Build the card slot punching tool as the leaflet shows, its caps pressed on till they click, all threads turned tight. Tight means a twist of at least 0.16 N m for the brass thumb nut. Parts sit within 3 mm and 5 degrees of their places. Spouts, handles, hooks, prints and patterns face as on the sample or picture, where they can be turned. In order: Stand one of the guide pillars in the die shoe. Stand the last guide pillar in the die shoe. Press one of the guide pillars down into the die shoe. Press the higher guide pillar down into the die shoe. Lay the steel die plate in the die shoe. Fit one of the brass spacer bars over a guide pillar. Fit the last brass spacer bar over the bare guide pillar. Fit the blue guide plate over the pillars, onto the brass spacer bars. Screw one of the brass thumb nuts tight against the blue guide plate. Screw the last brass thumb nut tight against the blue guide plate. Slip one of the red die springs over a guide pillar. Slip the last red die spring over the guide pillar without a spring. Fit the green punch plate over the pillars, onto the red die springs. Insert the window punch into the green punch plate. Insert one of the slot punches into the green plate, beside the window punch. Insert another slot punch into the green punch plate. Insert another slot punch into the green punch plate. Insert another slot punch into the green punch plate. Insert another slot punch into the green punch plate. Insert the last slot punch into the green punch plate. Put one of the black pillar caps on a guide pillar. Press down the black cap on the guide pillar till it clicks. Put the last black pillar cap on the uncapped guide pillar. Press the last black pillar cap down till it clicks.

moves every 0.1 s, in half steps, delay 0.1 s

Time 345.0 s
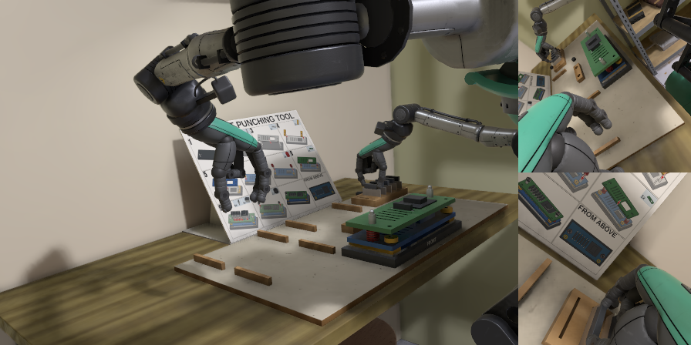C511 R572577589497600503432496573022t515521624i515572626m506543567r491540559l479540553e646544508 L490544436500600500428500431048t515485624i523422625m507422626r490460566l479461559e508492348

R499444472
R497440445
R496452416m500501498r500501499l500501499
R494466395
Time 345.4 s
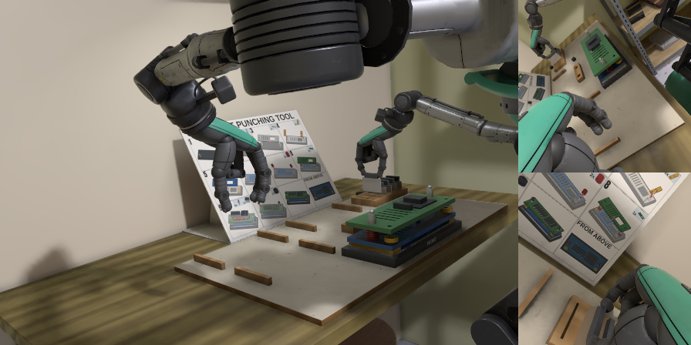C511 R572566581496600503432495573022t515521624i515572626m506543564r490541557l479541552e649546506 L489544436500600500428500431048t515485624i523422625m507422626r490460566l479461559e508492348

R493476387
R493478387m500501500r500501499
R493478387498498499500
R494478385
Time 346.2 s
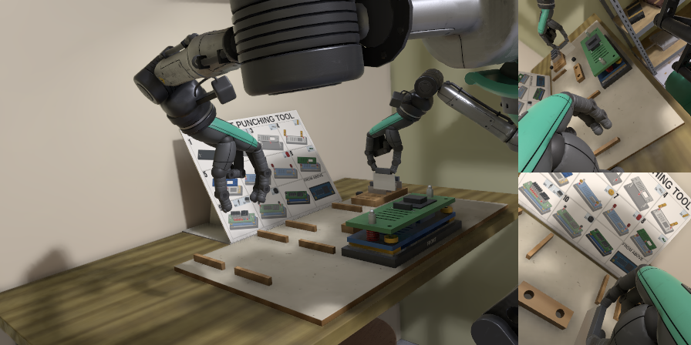C511 R569557537497600504432495573023t515520624i515572626m506545563r490542556l478542551e655555491 L490544436500600500428500431048t515485624i523422625m507422626r490460566l479461559e508492349

R493478387
R493480387
R494496392
R494514408
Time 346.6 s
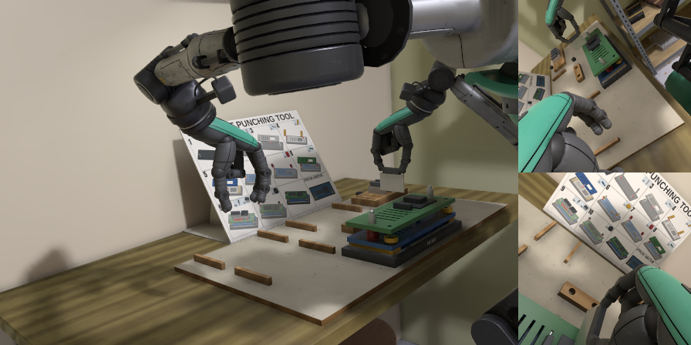C511 R568553514497600504432495573023t515520624i515572626m506545563r490542556l478542551e653558484 L490544436500600500428500431048t515485624i523422625m507422626r490460566l479461559e508492349

R498528443
R498532476
R499524494
hold
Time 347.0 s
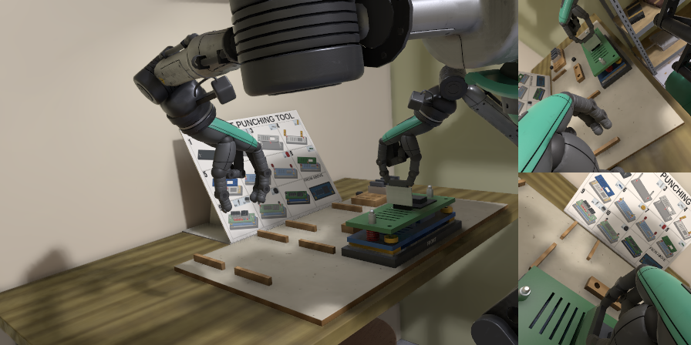C511 R567557500497600503432496573023t515520624i515572626m506545563r490542556l478542551e655559478 L490544436500600500428500431048t515485624i523422625m507422626r490460566l479461559e508492349

hold
hold
hold
hold
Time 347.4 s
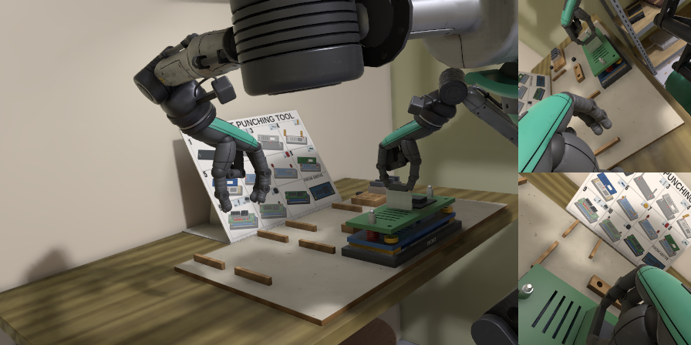C511 R567559500497600503431496573023t515520624i515572626m506545563r490542556l478542551e656559478 L490544436500600500428500431048t515485624i523422625m507422626r490460566l479461559e508492348

R500500503500500503500
R500504503
R502508501
R500510500
R500510500
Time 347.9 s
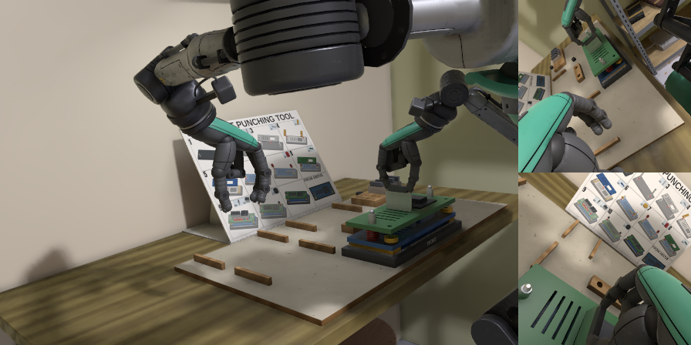C511 R567560501496600503431495573023t515520624i515572626m506545563r490542556l478542551e658559478 L490544436500600500428500431048t515485624i523422625m507422626r490460566l479461559e508492348

R500512500
R501512498
R501510498
R500510500
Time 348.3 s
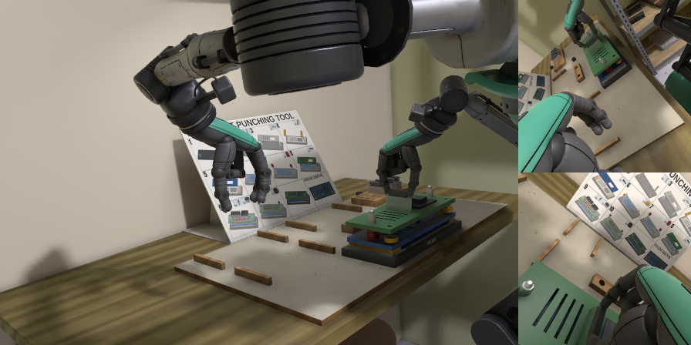C511 R567562501496600503431495573023t515521624i515572626m506545563r490542556l478542551e659559477 L489544436500600500428500431048t515485624i523422625m507422626r490460566l479461559e508492348

R500510500
R500510500t502515497r500501500
R501510498
R501510498
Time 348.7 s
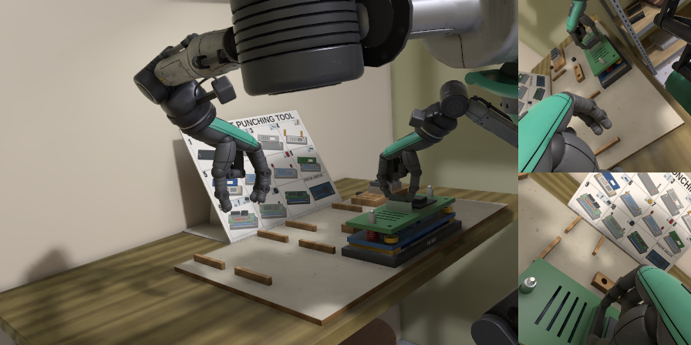C511 R567565501496600503431495573023t516520624i515572626m506545563r490542556l478542551e661559476 L490544436500600500428500431048t515485624i523422625m507422626r490460566l479461559e508492348

R500510500
R500512500
R502512501
R503510500
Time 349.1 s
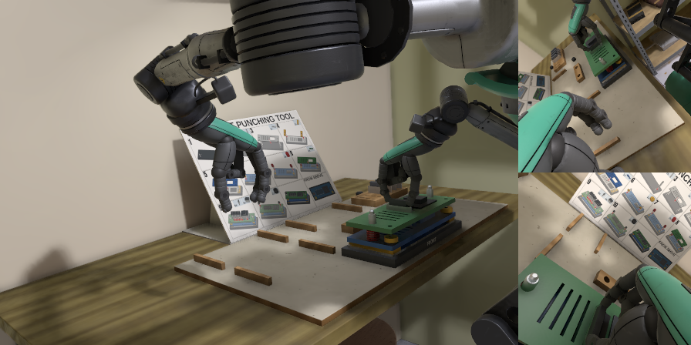C511 R567567501496600503431495573023t516521624i515572626m506545563r490543556l478542551e662559476 L490544436500600500428500431048t515485624i523422625m507422626r490460566l479461559e508492348

R501510498
R500510500
R500510500
R500510500
